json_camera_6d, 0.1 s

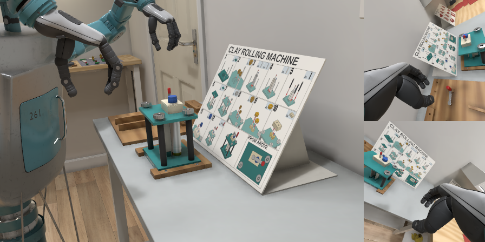R -160 -59 678, 8 95 29, 99 -10 6, 47, tips 15 15 124, 24 78 125, 6 78 125. L -57 -240 1240, 8 95 29, -90 -6 43, 27, tips 15 -26 124, 24 -68 125, 7 -68 125. Base. Camera 393, -8 -95 -29
{"right": {"position": [-0.160, -0.059, 0.678], "rotation": [-0.088, -0.285, 0.955, 0.993, -0.104, 0.061], "gripper": 0.047, "thumb": [0.015, 0.015, 0.124], "index": [0.024, 0.078, 0.125], "middle": [0.006, 0.078, 0.125]}, "left": {"position": [-0.057, -0.240, 1.240], "rotation": [-0.422, 0.294, -0.858, -0.903, -0.055, 0.425], "gripper": 0.027, "thumb": [0.015, -0.026, 0.124], "index": [0.024, -0.068, 0.125], "middle": [0.007, -0.068, 0.125]}, "base": [0.000, 0.000, 0.000]}

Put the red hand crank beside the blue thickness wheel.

{"right": {"position": [-0.160, -0.059, 0.678], "rotation": [-0.088, -0.284, 0.955, 0.993, -0.104, 0.061], "gripper": 0.047, "thumb": [0.015, 0.015, 0.124], "index": [0.024, 0.078, 0.125], "middle": [0.006, 0.078, 0.125]}, "left": {"position": [-0.057, -0.240, 1.240], "rotation": [-0.421, 0.294, -0.858, -0.904, -0.054, 0.425], "gripper": 0.028, "thumb": [0.014, -0.025, 0.124], "index": [0.024, -0.068, 0.125], "middle": [0.007, -0.069, 0.125]}, "base": [-0.002, -0.001, 0.041]}
